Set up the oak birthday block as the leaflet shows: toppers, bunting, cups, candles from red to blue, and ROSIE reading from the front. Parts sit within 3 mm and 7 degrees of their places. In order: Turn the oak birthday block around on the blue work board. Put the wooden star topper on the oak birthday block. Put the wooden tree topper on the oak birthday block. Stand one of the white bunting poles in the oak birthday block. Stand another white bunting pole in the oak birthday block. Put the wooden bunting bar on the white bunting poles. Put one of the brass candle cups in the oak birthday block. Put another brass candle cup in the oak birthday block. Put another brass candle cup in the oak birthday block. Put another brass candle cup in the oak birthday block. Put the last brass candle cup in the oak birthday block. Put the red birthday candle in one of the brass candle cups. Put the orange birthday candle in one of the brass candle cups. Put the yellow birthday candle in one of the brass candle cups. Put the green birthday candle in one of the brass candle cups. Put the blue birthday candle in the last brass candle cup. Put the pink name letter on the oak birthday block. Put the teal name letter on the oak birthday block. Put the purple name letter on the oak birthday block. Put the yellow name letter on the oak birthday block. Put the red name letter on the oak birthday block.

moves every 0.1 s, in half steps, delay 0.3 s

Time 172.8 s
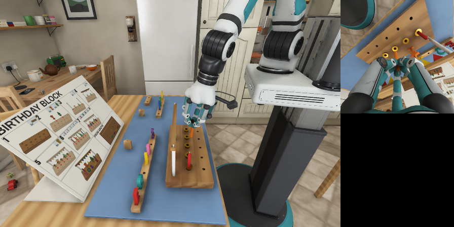C531 R519575363479598502402479506007t500489646i511496647m507509646r494509647l490497647e589441406

R500508497
Rr504496497l506501497
hold
hold
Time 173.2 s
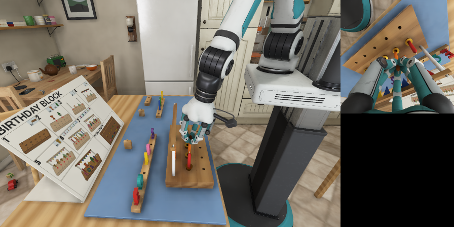C531 R516583355479598501402479506007t500489646i511496647m507509646r494509647l490497647e582446399

R498502501
R496504501
hold
R501502502
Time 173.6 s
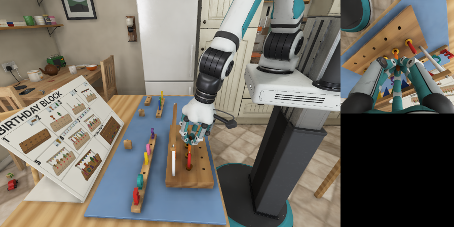C531 R516583354479598501402479506007t500489647i511496647m507509646r494509647l490497647e582446399

R501504502
R501506502
R501508502
R501510502
